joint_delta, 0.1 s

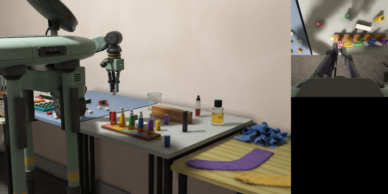R joints -70 110 51 123 50 108 118, 522 2 197, 1 0 -100, -9 -100 0, 11. Torso joints 619. Base. Camera -848 -1199 512, 79 58 -19, 60 -80 0

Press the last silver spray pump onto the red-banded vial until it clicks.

R497493508514503492497489 B500500500
